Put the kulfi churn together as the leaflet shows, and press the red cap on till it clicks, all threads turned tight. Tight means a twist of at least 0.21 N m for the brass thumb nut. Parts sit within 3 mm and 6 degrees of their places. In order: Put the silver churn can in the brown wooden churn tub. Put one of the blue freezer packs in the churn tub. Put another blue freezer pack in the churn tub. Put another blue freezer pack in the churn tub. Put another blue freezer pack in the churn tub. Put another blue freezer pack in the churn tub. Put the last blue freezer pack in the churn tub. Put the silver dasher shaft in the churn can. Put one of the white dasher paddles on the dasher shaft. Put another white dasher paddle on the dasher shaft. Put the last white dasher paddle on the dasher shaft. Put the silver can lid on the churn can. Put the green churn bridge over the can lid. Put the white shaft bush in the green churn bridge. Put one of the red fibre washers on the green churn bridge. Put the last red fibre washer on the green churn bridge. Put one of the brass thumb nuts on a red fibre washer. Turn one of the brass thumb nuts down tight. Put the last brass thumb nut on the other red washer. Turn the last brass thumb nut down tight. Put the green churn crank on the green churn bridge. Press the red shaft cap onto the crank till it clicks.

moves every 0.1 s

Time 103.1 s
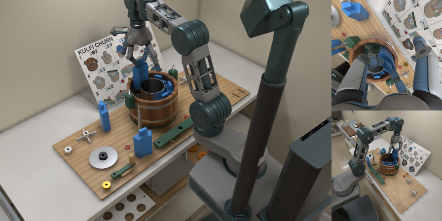C542 R476697542501600499563500577026t500478656i597500656m500523657r403500656e522636487

R500543500
R501540500
R500532499
R500523499
R500517500
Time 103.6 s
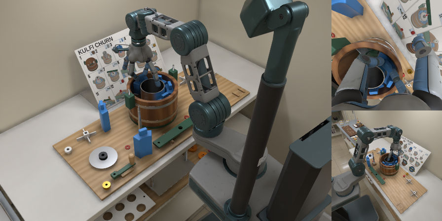C542 R476715542500600499563500577026t500478656i597500656m500523657r403500656e521637487

R501513500
R500507500
hold
hold
hold
R501499500t500508497m500486493
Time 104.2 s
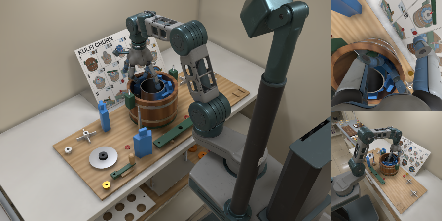C542 R476718542500600500563500577026t500478656i597500656m500523657r403500656e521637488

Rt500499500m500499500
Rt500498500m500502500
Rt500496500m500504500
Rt500494500i508500496m500507500r492500496
R500500500t500493500i517500490m500507500r483500490
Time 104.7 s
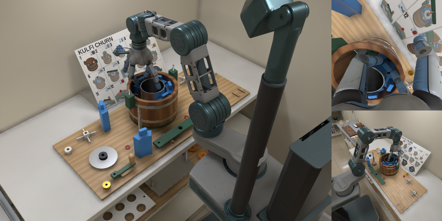C542 R476718542500600500563500577038t500472657i600500654m500528657r400500654e521637488

Ri518500489m500505500r482500489
Rt500498500i517500488r483500488
Ri513500491r489500492
Ri509500493r490500493
Rr495500496
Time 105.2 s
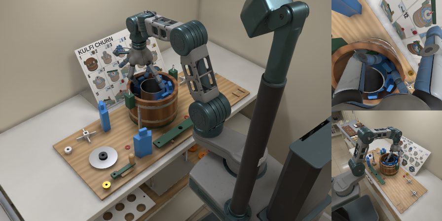C542 R476718542500600500564500577044t500468657i623500639m500532657r378500640e521637488

Ri502500498r496500497
hold
hold
hold
hold
R500501500
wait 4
Rm500501501
hold
hold
R500500501
hold
hold
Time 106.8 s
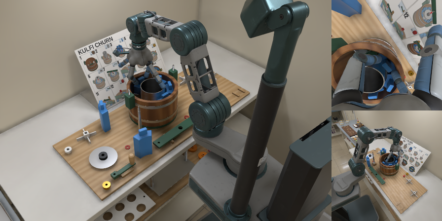C542 R476718542500600500564500577044t500468657i624500638m500531658r376500638e521637488

Rm500502500
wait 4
R500493500t500499500m500503500
R500486499m500504501
R501476492500501500500m500502500
R501470482500503500500m500499500
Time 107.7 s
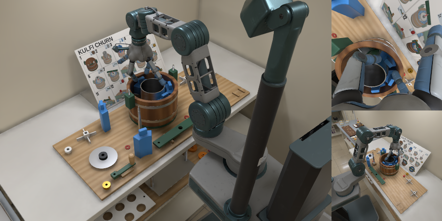C542 R476711540500600500564500576048t500467657i624500638m500534658r376500638e522636486

R502469468500504500500
R503474457500504500500
R504477451500504500500
R504478449500505499500
R504482448499505499500
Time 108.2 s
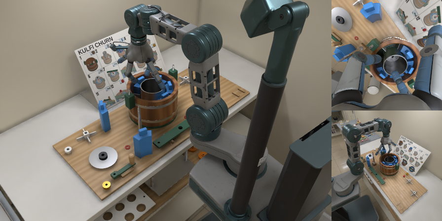C542 R477697516500600501571500571046t500467657i624500638m500533657r376500638e529630468

R504488446499505499500e520495468
R505496446499505499500e520497468
R505503446499505500500
R503510446499505500500
R503515447499505499500
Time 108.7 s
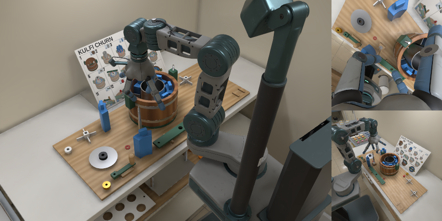C542 R479698488500600501577500564046t500467657i624500638m500533657r376500638e539629450

R504519449499504499500
R504522452499504500500
R503525460499504500500
R503527470500504500500
R501524484500503500500
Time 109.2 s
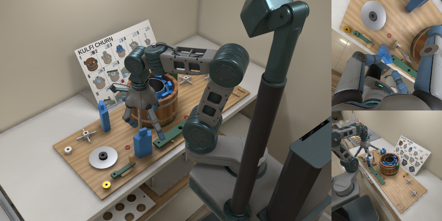C542 R481711467500600501582499557046t500467657i624500638m500533657r376500638e546630439

R501517495
R501509500
hold
R500500500
hold
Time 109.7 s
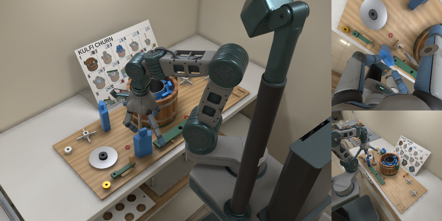C542 R481714466500600500582500557046t500467657i624500638m500533657r376500638e545630439

hold
R499502500500499500500
R499505500500498500500
R499510501500497500500
R499514501
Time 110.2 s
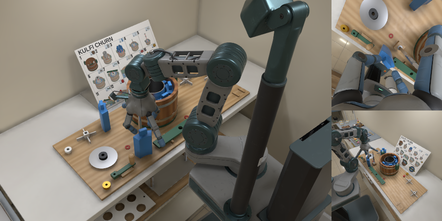C542 R480718466500600500580500559046t500467657i624500638m500533657r376500638e544630440

R499513500
R500509499500499500500
R500504500
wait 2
R500500500
hold
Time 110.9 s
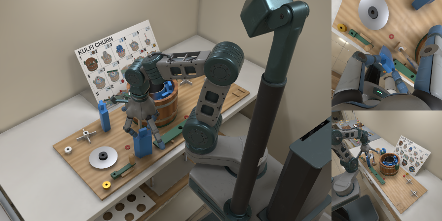C542 R480721466500600500580500560046t500467657i624500638m500533657r376500638e542630441

Rt500511500m500488500
hold
Rt500511500m500488500
Rt500500499m500497498
Rt500505496i498500502m500488493r503500502
